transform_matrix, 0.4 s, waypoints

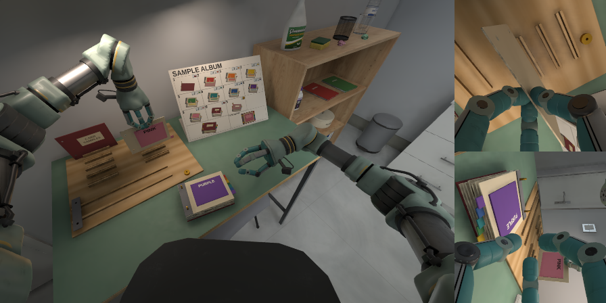R 475 -18 105, -36 90 -24, 47 40 79, 22, tips 0 -19 147, 16 9 147, -16 10 147. L 602 334 158, 7 5 -100, 79 61 8, 0, tips 0 8 146, 6 -4 146, -5 -4 146. Base. Camera 108 5 560, 68 4 -73, 5 -100 0
right matrix: -0.810 0.465 -0.358 0.475 -0.169 0.399 0.901 -0.018 0.562 0.790 -0.244 0.105; gripper: 0.022; thumb: 0.000 -0.019 0.147; index: 0.016 0.009 0.147; middle: -0.016 0.010 0.147
left matrix: -0.609 0.790 0.066 0.602 0.793 0.607 0.048 0.334 -0.002 0.081 -0.997 0.158; gripper: 0.000; thumb: 0.000 0.008 0.146; index: 0.006 -0.004 0.146; middle: -0.005 -0.004 0.146
base: 0.000 0.000 0.000

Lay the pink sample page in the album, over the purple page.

right matrix: -0.921 0.123 -0.369 0.472 -0.346 0.174 0.922 0.005 0.178 0.977 -0.118 0.129
left matrix: -0.602 0.781 0.168 0.568 0.798 0.590 0.122 0.304 -0.003 0.208 -0.978 0.244; gripper: 0.007; thumb: 0.000 -0.007 0.137; index: -0.012 0.007 0.133; middle: 0.012 0.007 0.132
